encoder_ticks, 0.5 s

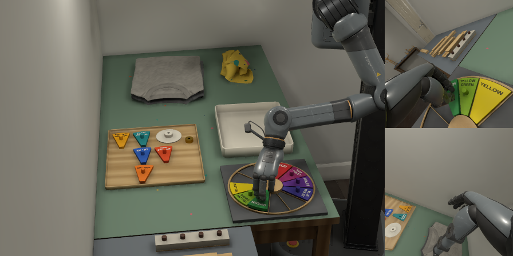R joints 108 33 -67 71 -106 88 -120, 588 92 488, 0 0 -100, 100 0 0, 96, tips 17 -13 122, 29 106 123, 6 107 125, -18 107 121. L joints -37 13 17 118 -14 -70 71, 242 563 46, 2 6 -100, -13 -99 -6, 2, tips 16 -37 124, 24 -53 124, 6 -58 125, -13 -42 56. Torso joints 716. Base. Camera 129 2055 1189, 17 -83 -52, -98 -18 -3
3271,2424,1284,2852,846,3050,683,96,17,-13,122,29,106,123,6,107,125,-18,107,121,1623,2194,2242,3392,1886,1255,2861,2,16,-37,124,24,-53,124,6,-58,125,-13,-42,56,716,0,0,2048

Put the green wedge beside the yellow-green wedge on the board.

3271,2424,1284,2852,846,3049,683,96,17,-13,122,29,106,124,6,107,125,-18,107,121,1623,2190,2241,3381,1881,1268,2866,2,16,-36,123,24,-54,124,6,-58,125,-14,-42,56,716,0,0,2048
